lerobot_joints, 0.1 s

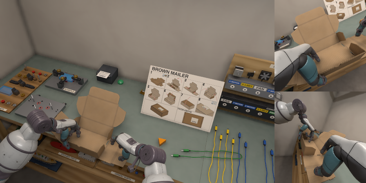R joints 57 45 -34 97 96 -54 -35, 722 -154 60, 3 44 -90, 52 76 39, 41, tips 21 16 153, 21 100 155, 9 54 93. L joints 46 14 -17 112 20 -95 29, 701 95 28, -11 -21 -97, -99 1 11, 43, tips 21 -15 153, 21 -101 155, 9 -54 93. Torso joints 472. Base. Camera 195 -451 1009, 69 26 -68, 38 -92 3
{"right_j1.pos": 56.6, "right_j2.pos": 45.1, "right_j3.pos": -33.9, "right_j4.pos": 96.9, "right_j5.pos": 96.5, "right_j6.pos": -54.3, "right_j7.pos": -35.0, "right_grip.pos": 34, "right_thumb_x.pos": 20.9, "right_thumb_y.pos": 16.1, "right_thumb_z.pos": 153.5, "right_index_x.pos": 21.1, "right_index_y.pos": 100.2, "right_index_z.pos": 154.9, "right_middle_x.pos": 8.9, "right_middle_y.pos": 54.2, "right_middle_z.pos": 93.3, "left_j1.pos": 46.3, "left_j2.pos": 13.9, "left_j3.pos": -17.2, "left_j4.pos": 111.5, "left_j5.pos": 20.0, "left_j6.pos": -94.8, "left_j7.pos": 28.9, "left_grip.pos": 36, "left_thumb_x.pos": 21.4, "left_thumb_y.pos": -14.5, "left_thumb_z.pos": 153.0, "left_index_x.pos": 21.4, "left_index_y.pos": -101.2, "left_index_z.pos": 154.9, "left_middle_x.pos": 8.8, "left_middle_y.pos": -54.5, "left_middle_z.pos": 92.9, "t1.pos": 472.0, "forward.pos": 0.0, "left.pos": 0.0, "turn_left.pos": 0.0}

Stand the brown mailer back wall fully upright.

{"right_j1.pos": 58.5, "right_j2.pos": 44.2, "right_j3.pos": -34.9, "right_j4.pos": 93.9, "right_j5.pos": 96.9, "right_j6.pos": -54.6, "right_j7.pos": -26.7, "right_grip.pos": 47, "right_thumb_x.pos": 20.9, "right_thumb_y.pos": 4.1, "right_thumb_z.pos": 153.5, "right_index_x.pos": 21.1, "right_index_y.pos": 111.2, "right_index_z.pos": 154.9, "right_middle_x.pos": 8.9, "right_middle_y.pos": 54.2, "right_middle_z.pos": 93.4, "left_j1.pos": 46.6, "left_j2.pos": 13.7, "left_j3.pos": -17.1, "left_j4.pos": 110.0, "left_j5.pos": 20.6, "left_j6.pos": -95.5, "left_j7.pos": 28.9, "left_grip.pos": 37, "left_thumb_x.pos": 21.4, "left_thumb_y.pos": -15.4, "left_thumb_z.pos": 153.1, "left_index_x.pos": 21.0, "left_index_y.pos": -105.5, "left_index_z.pos": 155.4, "left_middle_x.pos": 8.8, "left_middle_y.pos": -54.5, "left_middle_z.pos": 93.0, "t1.pos": 471.7, "forward.pos": -0.2, "left.pos": 0.0, "turn_left.pos": 0.0}
